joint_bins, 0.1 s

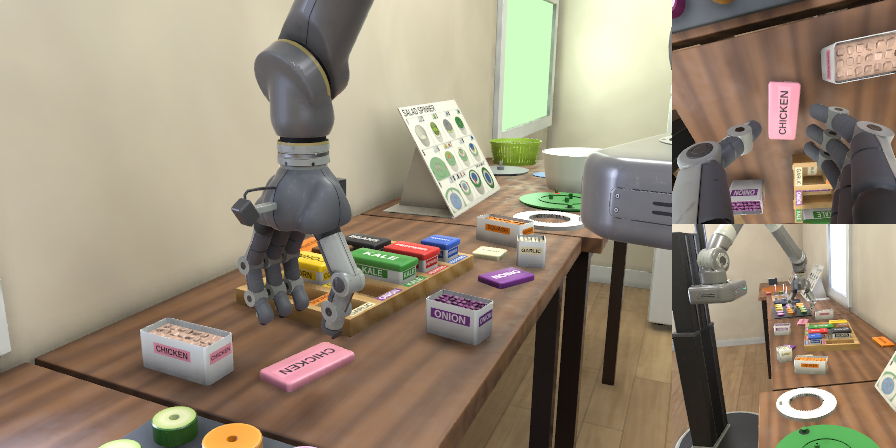R joints -65 37 -32 120 27 37 -3, 431 277 940, 2 0 -100, 100 0 2, 61, tips 0 -43 176, 30 41 178, 0 41 178, -30 41 178. Torso joints 857. Base. Camera -97 770 1220, 67 -70 -24, -72 -69 -2

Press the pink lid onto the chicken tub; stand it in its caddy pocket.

131 132 132 127 132 124 126 102 128 128 128 128 128 128 128 128 128 128 128 128 128 128 128 128
